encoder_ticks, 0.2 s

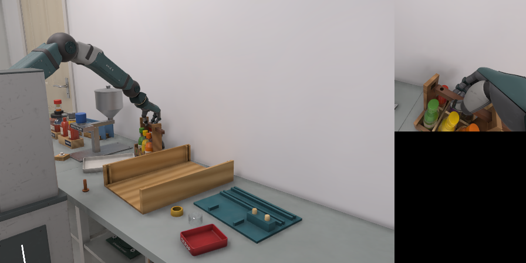R joints 78 50 76 12 34, 243 -713 173, 36 -9 -93, -25 -97 0, 12, tips 16 31 124, 24 58 126, 7 59 125. Torso joints 642. Base. Camera -1042 197 555, 70 -67 -26, -69 -72 0
2936,2613,2911,2189,2431,12,16,31,124,24,58,126,7,59,125,642,0,0,2048

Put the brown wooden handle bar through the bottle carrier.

2932,2617,2904,2192,2433,0,16,42,122,23,52,124,6,56,123,642,0,0,2048
